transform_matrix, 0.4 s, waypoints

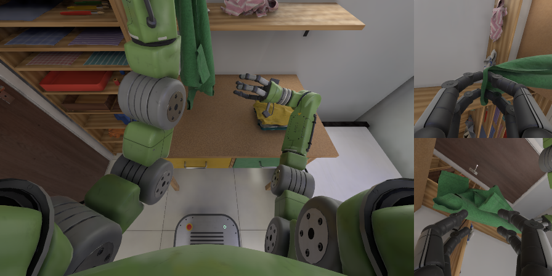R 569 -124 1137, 23 97 13, -59 3 81, 53, tips 19 -34 147, 18 35 147, -18 35 147, -18 -35 147. L 616 62 1490, 91 -4 -41, -42 -12 -90, 0, tips 19 9 146, 18 -6 145, -18 -8 146, -18 7 145. Base. Head 0 57. Camera 104 -1 1501, 54 0 -84, 0 -100 0
right matrix: -0.777 -0.586 0.227 0.569 0.260 0.029 0.965 -0.124 -0.573 0.809 0.130 1.137; gripper: 0.053; thumb: 0.019 -0.034 0.147; index: 0.018 0.035 0.147; middle: -0.018 0.035 0.147; ring: -0.018 -0.035 0.147
left matrix: 0.015 -0.415 0.910 0.616 -0.992 -0.123 -0.040 0.062 0.129 -0.901 -0.413 1.490; gripper: 0.000; thumb: 0.019 0.009 0.146; index: 0.018 -0.006 0.145; middle: -0.018 -0.008 0.146; ring: -0.018 0.007 0.145
base: 0.000 0.000 0.000
head: -0.001 1.000

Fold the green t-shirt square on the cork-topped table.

right matrix: -0.857 -0.447 0.257 0.570 0.347 -0.131 0.928 -0.112 -0.381 0.885 0.268 1.135; gripper: 0.052; thumb: 0.019 -0.035 0.147; index: 0.018 0.034 0.147; middle: -0.018 0.034 0.147; ring: -0.018 -0.033 0.147
left matrix: 0.081 -0.374 0.924 0.632 -0.989 -0.145 0.028 0.063 0.123 -0.916 -0.382 1.493; gripper: 0.001; thumb: 0.019 -0.014 0.133; index: 0.018 0.027 0.123; middle: -0.018 0.027 0.124; ring: -0.018 -0.025 0.124
